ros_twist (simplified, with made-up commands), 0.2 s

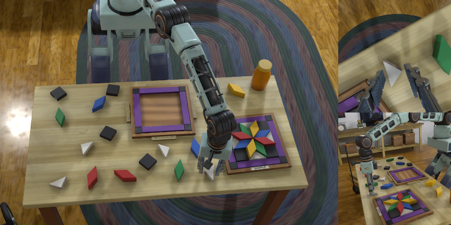R 676 250 36, 0 0 -100, -22 -97 0, 44. Base. Camera 1348 -12 1334, -57 9 -81, 10 99 4

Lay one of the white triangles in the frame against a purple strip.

twist: {linear: {x: -0.002, y: -0.002, z: -0.011}, angular: {x: 0.00, y: 0.00, z: 0.00}}
gripper: {position: 0.044}
cmd_vel: {linear: {x: 0.000, y: 0.000}, angular: {z: 0.00}}
